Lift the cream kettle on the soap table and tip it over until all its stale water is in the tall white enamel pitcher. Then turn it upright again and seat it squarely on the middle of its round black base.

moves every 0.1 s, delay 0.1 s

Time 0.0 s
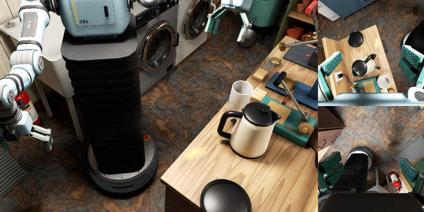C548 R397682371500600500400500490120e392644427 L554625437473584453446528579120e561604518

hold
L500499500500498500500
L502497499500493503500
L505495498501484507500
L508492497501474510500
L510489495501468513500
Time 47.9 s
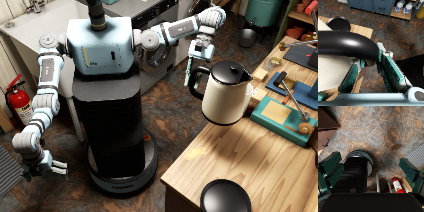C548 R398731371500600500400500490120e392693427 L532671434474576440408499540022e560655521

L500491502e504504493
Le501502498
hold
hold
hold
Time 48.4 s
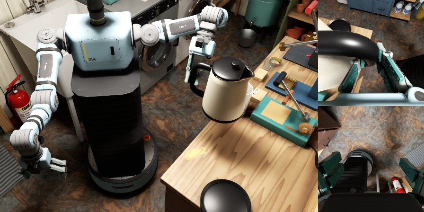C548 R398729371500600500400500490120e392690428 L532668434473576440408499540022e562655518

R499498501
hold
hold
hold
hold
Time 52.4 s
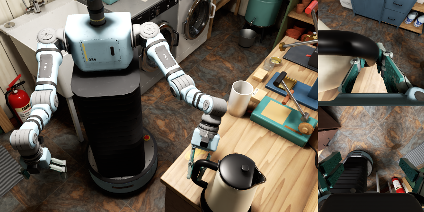C548 R398728370500600500400500490120e392690427 L531705359474573437406496534022e525689446

L501495501
hold
L501495501
hold
hold
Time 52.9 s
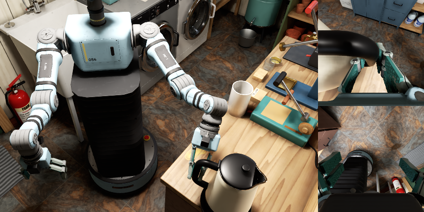C548 R398728370500600500400500490120e392690427 L531704359474573437406496534022e525688446

L499498501
L498501501499500498500
L498507501
L499511501
L499511501
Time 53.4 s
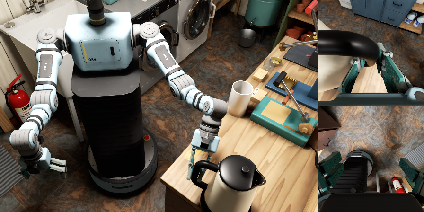C548 R398728370500600500400500490120e392690427 L531708359473573437406495534022e525690446

L500509502
L500506502
L500502502
L499499502
L500499501499500498500
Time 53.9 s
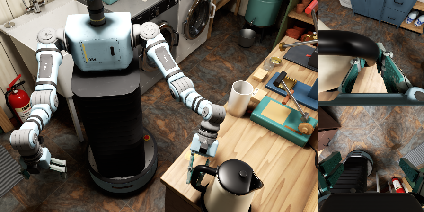C548 R398728370500600500400500490120e392690427 L531712359474573436406495534022e524693447

L500498501
hold
hold
L499500500500500501532
hold
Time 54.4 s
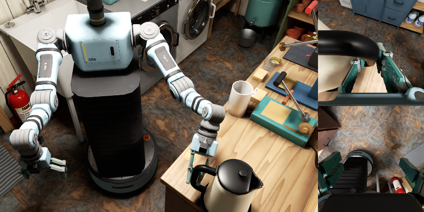C548 R398728371500600500400500490120e392690427 L531712359474572436406495534022e525693447

L500501501500500499500
hold
L500501500
R500500500
hold
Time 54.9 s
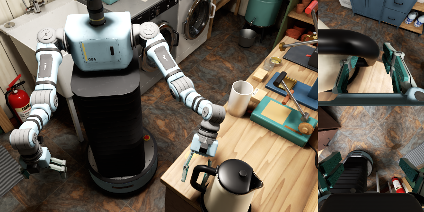C548 R397728371500600500400500490120e392690427 L531713359473572436406495534054e525693447

L501497502
L502494504
L504489509
L506484513
L507480518
